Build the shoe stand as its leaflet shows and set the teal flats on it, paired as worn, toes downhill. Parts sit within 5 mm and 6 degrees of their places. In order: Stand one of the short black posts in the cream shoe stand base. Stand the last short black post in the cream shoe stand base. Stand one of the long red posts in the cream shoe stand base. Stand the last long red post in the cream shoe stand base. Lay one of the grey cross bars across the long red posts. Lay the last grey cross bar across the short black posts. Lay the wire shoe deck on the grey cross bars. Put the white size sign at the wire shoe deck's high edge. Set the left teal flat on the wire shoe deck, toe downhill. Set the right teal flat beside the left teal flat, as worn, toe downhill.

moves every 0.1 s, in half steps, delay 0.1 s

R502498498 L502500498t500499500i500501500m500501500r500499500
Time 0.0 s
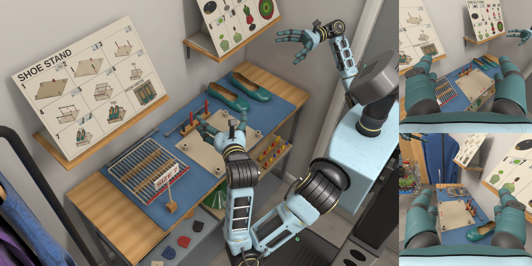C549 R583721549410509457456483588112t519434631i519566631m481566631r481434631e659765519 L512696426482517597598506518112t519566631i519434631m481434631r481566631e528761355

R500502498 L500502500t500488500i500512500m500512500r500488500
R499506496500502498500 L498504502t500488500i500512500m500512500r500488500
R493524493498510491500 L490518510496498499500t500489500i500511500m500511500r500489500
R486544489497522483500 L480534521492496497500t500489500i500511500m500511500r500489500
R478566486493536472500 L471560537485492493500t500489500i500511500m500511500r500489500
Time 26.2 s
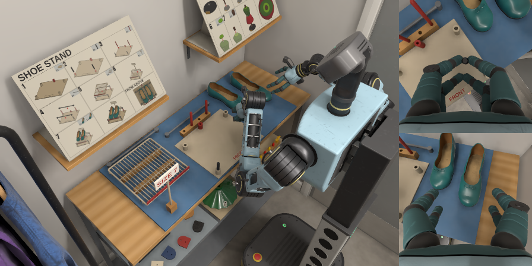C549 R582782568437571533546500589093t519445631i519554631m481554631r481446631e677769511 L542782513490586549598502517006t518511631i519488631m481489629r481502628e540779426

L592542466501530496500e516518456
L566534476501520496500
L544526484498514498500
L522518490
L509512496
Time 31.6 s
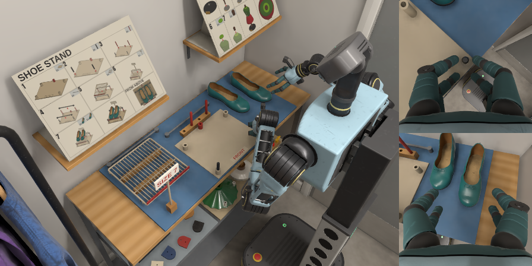C549 R582782568437571533546500589093t519445631i519554631m481554631r481446631e677769512 L559799508499587550600502499022t519519631i519481631m481481631r481518631e545784413

L498464479500498500500
L481468492502494500500t500498499i500504499m500504499r500497499
L460470509504490501500t500495498i500509497m500509497r500492497
L432470526508484501500t500499500i500503499m500503499r500498499
L411466540510476500500t500501501i500497501m500497501r500503501
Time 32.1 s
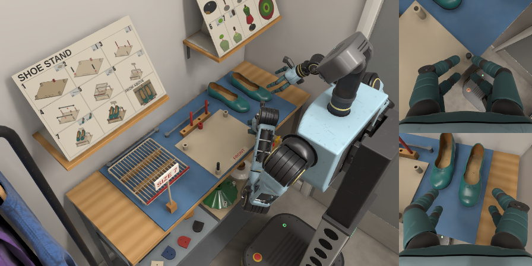C549 R582782568437571533546500589093t519445631i519554631m481554631r481446631e677769512 L556792506498586551600502501017t519517630i519484630m481485630r481516630e544784413

L396464548514470501500e474486532
L389466551518468503500
L385470550521468506500r500501501
L383474551525470507500t500501500
L383480551529474507500
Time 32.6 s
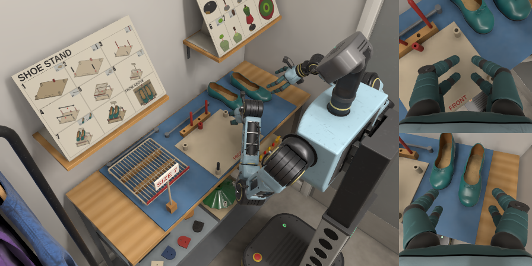C549 R582782568437571533546500589093t519445631i519554631m481554631r481446631e677769512 L535785516486581557598502521020t519518631i519482631m481482631r481519631e539782420

L385490552529478509500
L395500552527480509500e479492506
L409514550523484508500
L432522546517488507500
L454526538511492504500
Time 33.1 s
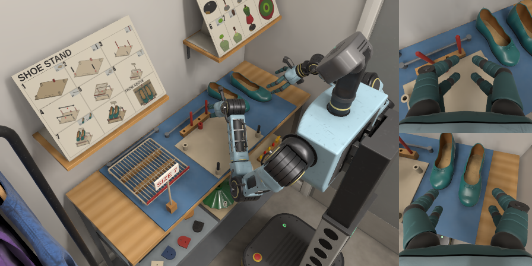C549 R582782568437571533546500589093t519445631i519554631m481554631r481446631e677769511 L512784528473569567593501537021t519519631i519482631m481482631r481518631e535779422

L474524528508496503500
L489516516
L497508508
hold
hold
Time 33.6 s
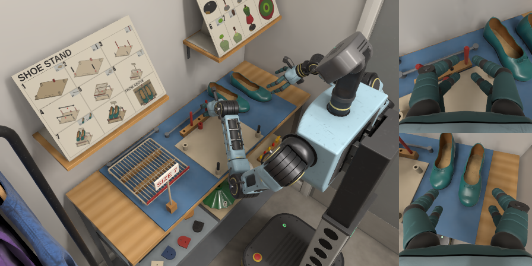C549 R582782568437571533546500589093t519445631i519554631m481554631r481446631e677769511 L506788534469565570592501540021t519519631i519482631m481482631r481518631e535779425

L500500498
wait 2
L498502500
L497504506
L493512517
L489520526500500498500
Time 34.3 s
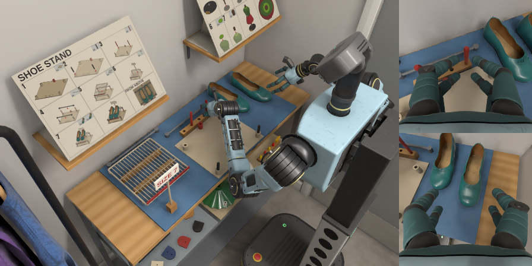C549 R582782568437571533546500589093t519445631i519554631m481554631r481446631e677769512 L505789535469564570592501540021t519519631i519482631m481482631r481518631e535778425

L486524530
L487524528
L490518521
L494512511
L497504504502500500500
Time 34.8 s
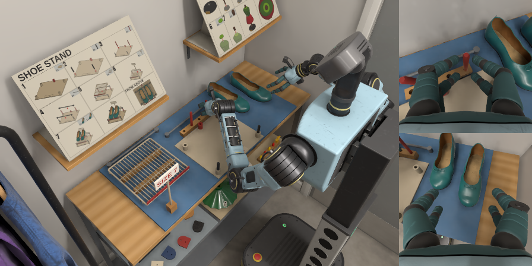C549 R582782568437571533546500589093t519445631i519554631m481554631r481446631e677769512 L503793541470565570592500540021t519519631i519482631m481482631r481518631e535776429

hold
hold
Lt500496500i500505500m500505500r500495500
hold
Lt500496500i500505500r500495500
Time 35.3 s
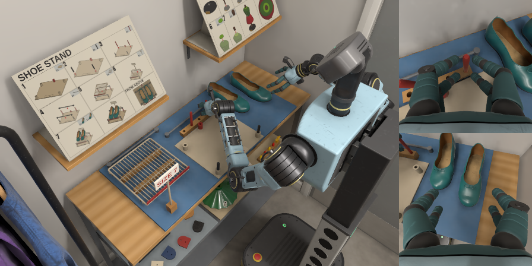C549 R582782568437571533546500589093t519445631i519554631m481554631r481446631e677769511 L503794542470564570592500540019t519518631i519482631m481483631r481518631e535776430

Lt500496500i500505500m500505500r500495500
Lt500496500i500505500m500505500r500495500
Lt500496500i500505500r500495500
Lt500501500i500500499m500505500r500495500
Li500500499m500505500r500495500
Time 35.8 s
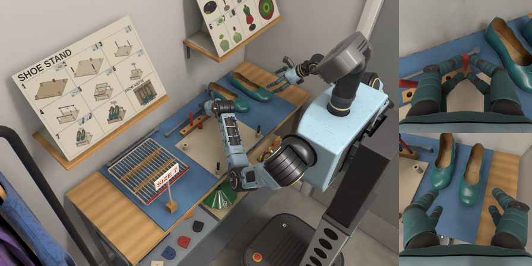C549 R582782568437571533546500589093t519445631i519554631m481554631r481446631e677769511 L503794542470564570592500540009t519513631i519488632m481490631r481510631e535776430

Lm500505500r500496500
Lt500496499i500507498m500503498r500496498
Lt500492497i500512496m500507495r500492495
Lt500490496i500515494m500511493r500488493
hold
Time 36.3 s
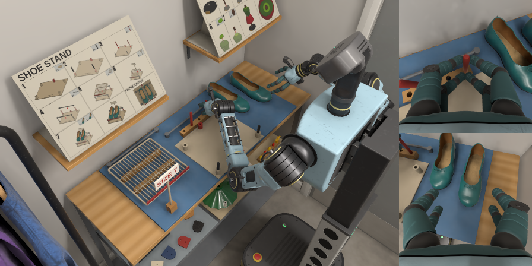C549 R582782568437571533546500589093t519445631i519554631m481554631r481446631e677769511 L503794542470564570592500540008t519513631i519489631m481493631r481506631e535776430

L500492498m500510495
L500484498
L501466496
L503450496
L513448496500504500500e488490508
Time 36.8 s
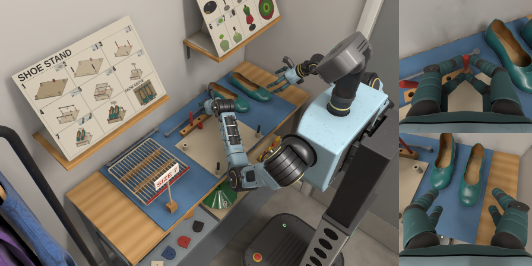C549 R582782568437571533546500589093t519445631i519554631m481554631r481446631e677769511 L502792542469564570592500540007t519512630i519489631m481494630r481505630e535776430

L527460497498510500500
L556472496496520501500
L582480497496528501500
L594484495498530500500
L589488494502526498500
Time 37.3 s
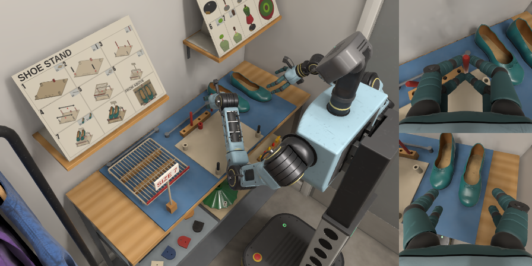C549 R582782568437571533546500589093t519445631i519554631m481554631r481446631e677769511 L510784542476565572595501531007t519512630i519489631m481494630r481505630e534775431

L566492494
L544498494502508498500
L523504496502504498500t500494498i500510496m500506497r500493497
L509510498t500497500i500507498m500503499r500497499
L503508496
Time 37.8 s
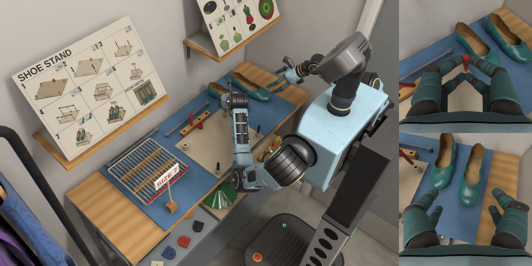C549 R582782568437571533546500589093t519445631i519554631m481554631r481446631e677769511 L524783541485565575598500520007t519512630i519489631m481494630r481505630e537777429

Lt500496499
Li500507497r500496498
hold
hold
L500500498
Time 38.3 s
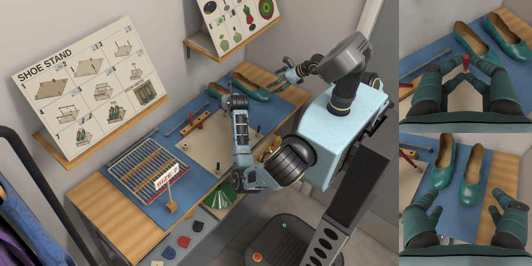C549 R582782568437571533546500589093t519445631i519554631m481554631r481446631e677769511 L524784541485564575598500519008t519513631i519489631m481493630r481506630e537778428

L500502498498500500500
L500506498
L500508498
L500510498
L500512498
L498512498
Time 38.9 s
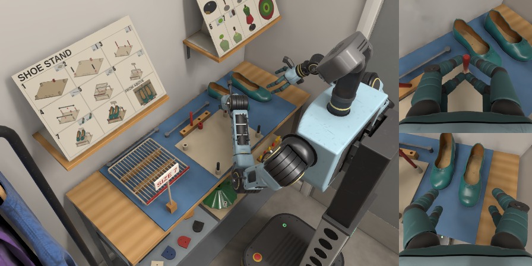C549 R582782568437571533546500589093t519445631i519554631m481554631r481446631e677769511 L524786541485565575598500519008t519513631i519489631m481493630r481506630e537778429

L499512496
L501512496
L501512496
L500512498
L500512498
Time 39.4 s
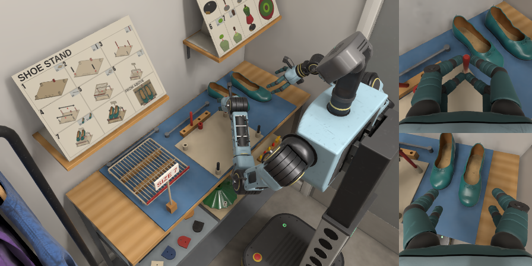C549 R582782568437571533546500589093t519445631i519554631m481554631r481446631e677769511 L524789541485565574598500519008t519513631i519489631m481493630r481506630e538778428

L500512498
L501512496
L501512496e494500497
L501512496
L498510498
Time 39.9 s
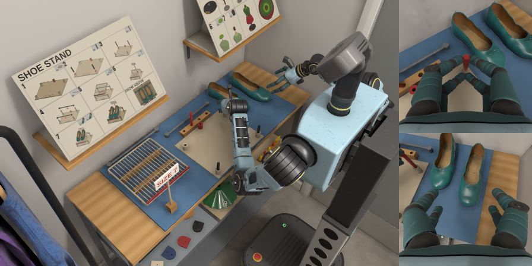C549 R582782568437571533546500589093t519445631i519554631m481554631r481446631e677769511 L524791541485565574598500519008t519513631i519489631m481493630r481506630e538779427

L498508498
hold
L501504496t500495498m500505498
Lt500494498i500509497m500506498r500494498
Li500510496m500507497r500493497
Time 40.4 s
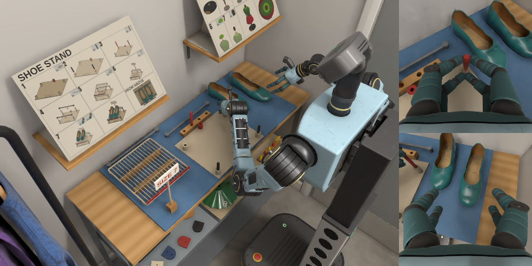C549 R582782568437571533546500589093t519445631i519554631m481554631r481446631e677769511 L524793541485565575598500519007t519513631i519489631m481493630r481506630e538779426

Lt500493497i500512495m500508496r500492496
Lt500492497i500513494m500510495r500490495
L500498498500500500500i500514494m500511495r500489495
hold
Lt499492497
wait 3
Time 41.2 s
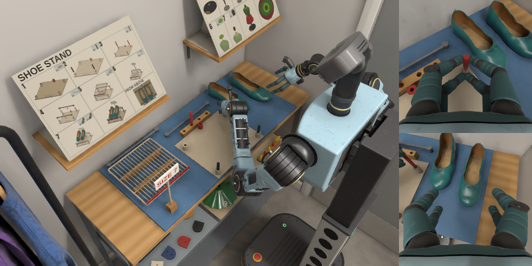C549 R582782568437571533546500589093t519445631i519554631m481554631r481446631e677769512 L524793541485565575598500519006t518512631i519490631m481494630r481505630e538779426

hold
Lm500510495r500490495
Li500513494m500509495r500491495
Lt500496499i500506498m500503498r500496498
Lt500501500i500499500m500498500r500502500
Lt500502500i500498500m500496500r500504500
Lt500504500i500496500m500495500r500506500
Lt500508500i500493500m500490501r500512501
Lt500506500m500491501
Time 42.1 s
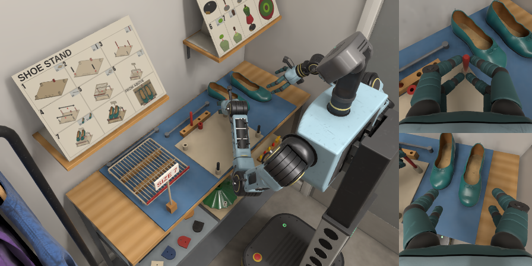C549 R582782568437571533546500589093t519445631i519554631m481554631r481446631e677769511 L524793541485565575598500519012t518515631i519487631m481490630r481509630e538779426

Lt500502500m500493501
hold
L501498494
L500496490
L502486478
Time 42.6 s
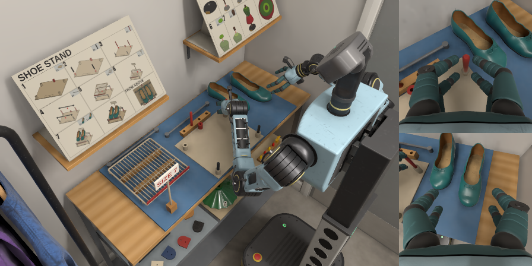C549 R582782568437571533546500589093t519445631i519554631m481554631r481446631e677769511 L524793541485565575598500519022t518519631i519481631m481481631r481519631e538779426

L505470462t500499500i500501500m500501500r500499500
L499460449498496500500
L485458440498490500500
L455462435500478500500
L426468427500468500500
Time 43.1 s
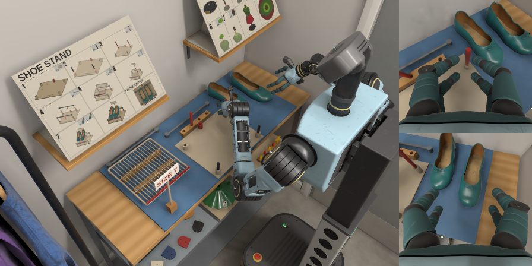C549 R582782568437571533546500589093t519445631i519554631m481554631r481446631e677769511 L524787534484565574598500521021t518518631i519482631m481482631r481518631e537780422

L398478424500460500500e487506463
L384488426500454500500e484504466
L384500436500456502500
L391510449500462502500
L414520470500472502500
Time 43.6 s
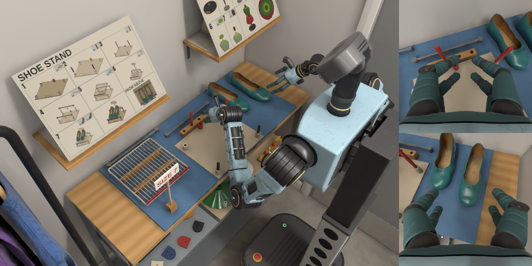C549 R582782568437571533546500589093t519445631i519554631m481554631r481446631e677769512 L504783519465565567589499546020t518518631i519482631m481482631r481518631e535782415

L439526491500482500500
L463524503500490500500
L480516507
L491508504
hold
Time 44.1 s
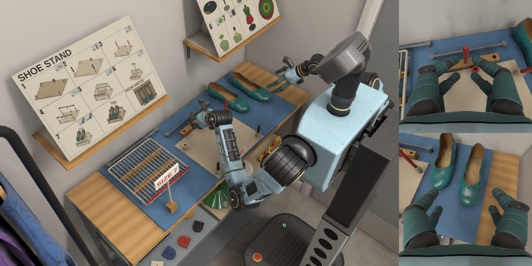C549 R582782568437571533546500589093t519445631i519554631m481554631r481446631e677769512 L491788517456565562582500558020t518518631i519482631m481482631r481518631e534781414

hold
hold
L498500500
L495504505
L489512514502500502500
L483520523
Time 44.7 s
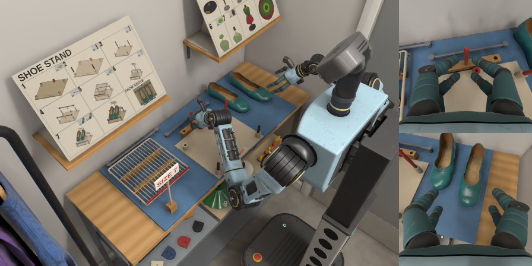C549 R582782568437571533546500589093t519445631i519554631m481554631r481446631e677769512 L490789518456565562582500558020t518518631i519482631m481482631r481518631e534781415

L481524527
L481524527
L487518518502500500500
L492512509
hold
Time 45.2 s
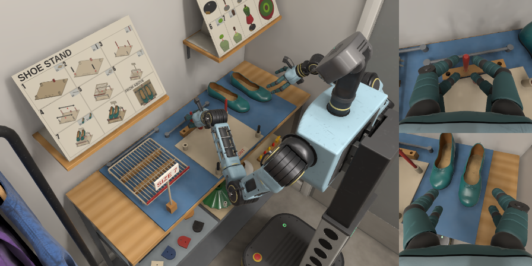C549 R582782568437571533546500589093t519445631i519554631m481554631r481446631e677769512 L486793524456564562582500558020t518518631i519482631m481482631r481518631e533780419

L498502500
hold
Lt500495500i500506500m500505500r500494500
hold
Lt500495500i500506500m500505500r500494500
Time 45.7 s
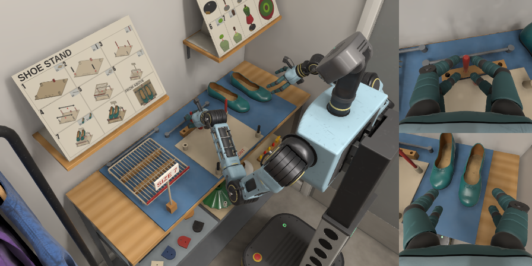C549 R582782568437571533546500589093t519445631i519554631m481554631r481446631e677769511 L486794524456564563582500558015t518516631i519484631m481484631r481516631e533780419

L501498496t500495500i500506500m500505500r500494500
Lt500495500i500506500m500505500r500494500
Lt501500500i500501499m500505500r500494500
Lm500505500r500494500
Lt500501499m500505500
